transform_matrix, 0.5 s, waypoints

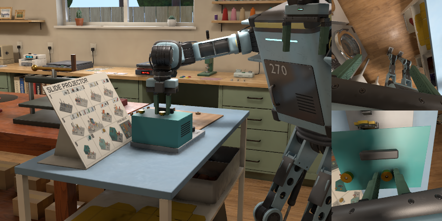R 540 -173 942, 0 1 -100, -75 66 0, 32. L 333 313 1198, 0 0 -100, 15 -99 0, 110. Base. Camera 1175 1206 1282, -42 -88 -22, -90 43 0
right matrix: -0.656 -0.755 0.000 0.540 -0.755 0.656 0.005 -0.173 -0.004 0.004 -1.000 0.942; gripper: 0.032
left matrix: 0.989 0.149 -0.002 0.333 0.149 -0.989 -0.003 0.313 -0.002 0.002 -1.000 1.198; gripper: 0.110
base: 0.000 0.000 0.000

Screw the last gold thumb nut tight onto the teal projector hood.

right matrix: 0.335 -0.942 0.003 0.540 -0.942 -0.335 0.004 -0.172 -0.003 -0.004 -1.000 0.943
